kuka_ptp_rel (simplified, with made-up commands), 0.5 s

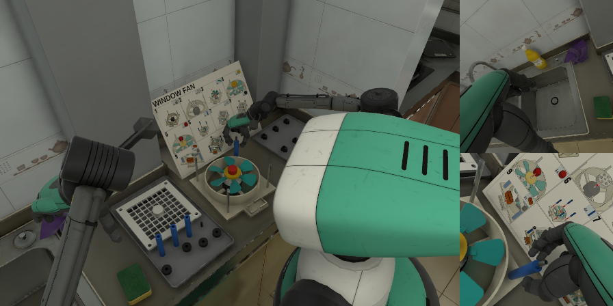R joints 67 88 -76 92 92 -38 -5, 499 -486 875, 0 1 -100, 99 13 0, 30, tips 15 24 125, 24 69 125, 6 69 126, -10 40 66, -21 39 60. L joints 106 49 -50 114 81 -114 57, 424 172 1247, 0 0 -100, -100 0 0, 96, tips 15 12 123, 21 -106 124, 4 -106 125, -13 -107 122, -28 -104 102. Torso joints 254. Base. Camera 59 356 1719, 35 -64 -69, -87 -49 1

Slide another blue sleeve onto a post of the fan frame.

R: PTP_REL {A1 2.69, A2 1.88, A3 3.92, A4 2.25, A5 0.13, A6 -6.54, A7 1.11}
R: GRIP(31.1)
R: SET_thumb({thumb_x -0.2, thumb_y -1.7, thumb_z 0.0})
R: SET_index({index_x 0.0, index_y 0.9, index_z 0.0})
R: SET_middle({middle_x 0.0, middle_y 0.9, middle_z 0.0})
